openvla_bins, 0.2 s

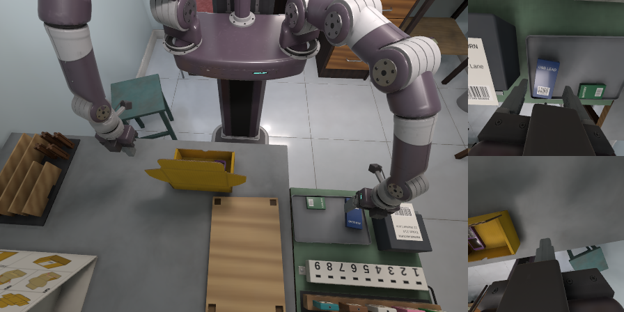R -338 -16 736, 1 45 89, -100 -7 4, 0. L 410 175 726, 1 48 88, -98 -18 11, 72. Base. Camera 799, -1 -45 -89

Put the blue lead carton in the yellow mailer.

128 128 128 128 128 128 0 128 138 147 128 128 128 169 128 128 128
